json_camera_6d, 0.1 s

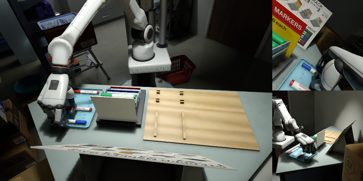R -284 121 718, 5 81 59, -15 59 -79, 13, tips 24 42 154, 25 91 157, 8 61 105, -14 57 94, -30 55 84. Base. Camera 593, -7 -72 -69
{"arm": {"position": [-0.284, 0.121, 0.718], "rotation": [0.988, 0.047, -0.150, -0.149, 0.590, -0.793], "gripper": 0.013, "thumb": [0.024, 0.042, 0.154], "index": [0.025, 0.091, 0.157], "middle": [0.008, 0.061, 0.105], "ring": [-0.014, 0.057, 0.094], "little": [-0.030, 0.055, 0.084]}, "base": [0.000, 0.000, 0.000]}

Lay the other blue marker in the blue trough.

{"arm": {"position": [-0.283, 0.135, 0.734], "rotation": [0.988, 0.042, -0.146, -0.142, 0.590, -0.794], "gripper": 0.011, "thumb": [0.024, 0.043, 0.155], "index": [0.025, 0.090, 0.157], "middle": [0.008, 0.061, 0.106], "ring": [-0.014, 0.057, 0.094], "little": [-0.030, 0.055, 0.085]}, "base": [0.000, 0.000, 0.000]}
